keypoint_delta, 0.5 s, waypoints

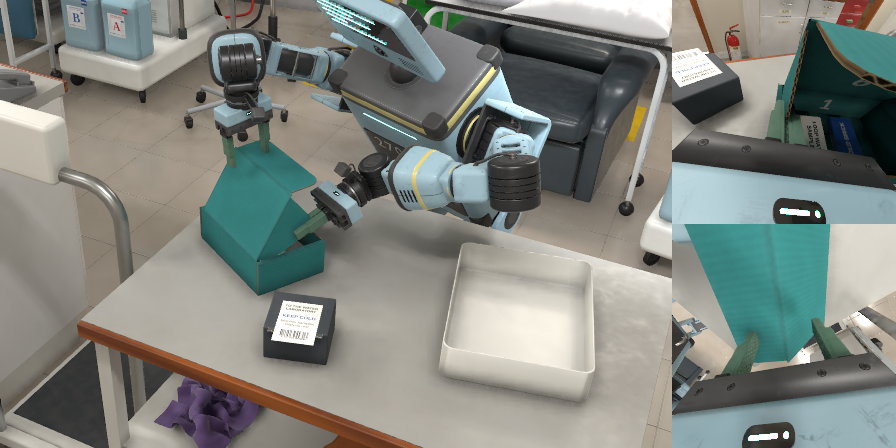R -141 891 1611, 8 100 5, -76 10 -64, 74. L -30 994 1481, -77 38 -51, -53 6 85, 2. Base. Camera 1114, 3 55 84, 100 -5 0

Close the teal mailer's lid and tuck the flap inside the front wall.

R503539502456512465501492504 L498499500505502492501502500 B500500500
